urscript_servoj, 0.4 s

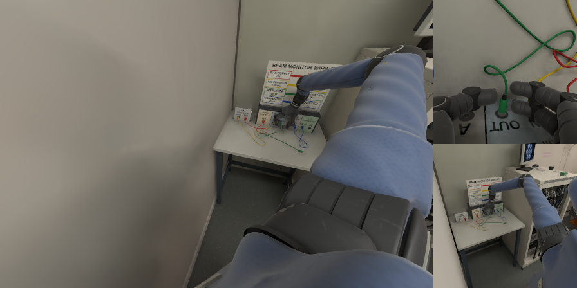R joints -24 105 -13 65 -48 38 42, 546 -1028 45, 21 13 -97, 76 60 25, 17, tips 0 -21 159, 15 16 159, -15 20 160. Torso joints 687. Base. Head -39 40. Camera 120 -64 662, 60 -47 -65, -62 -78 0
servoj([-0.4180, 1.8371, -0.2199, 1.1290, -0.8454, 0.6561, 0.7343])
rq_move(227)
set_thumb([0.000, -0.021, 0.159])
set_index([0.015, 0.016, 0.159])
set_middle([-0.015, 0.020, 0.160])
set_torso([0.687])
set_base([0.000, 0.000, 0.0000])
set_head([-0.6722, 0.6999])

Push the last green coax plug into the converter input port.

servoj([-0.4169, 1.8393, -0.2215, 1.1280, -0.8478, 0.6597, 0.7332])
rq_move(216)
set_thumb([0.000, -0.023, 0.159])
set_index([0.015, 0.022, 0.160])
set_middle([-0.015, 0.022, 0.160])
set_base([0.000, 0.000, -0.0002])
